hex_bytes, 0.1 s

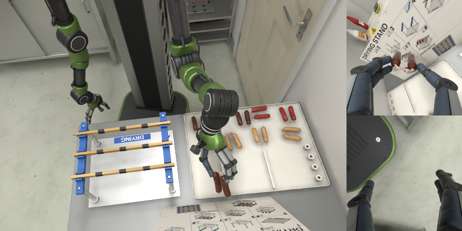R -533 1337 796, -12 99 -12, -69 -17 -70, 126, tips 0 -75 146, 12 74 147, -12 74 147. L 93 782 241, 22 66 -72, -65 65 40, 52, tips 0 35 146, 12 -34 147, -12 -33 147. Base. Camera 1820, -5 87 50, 100 6 0

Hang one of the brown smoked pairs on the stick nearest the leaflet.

8008008008008008000008008008008008008008008008008398187CE85384D9909AE800800800800800800800800800800800800
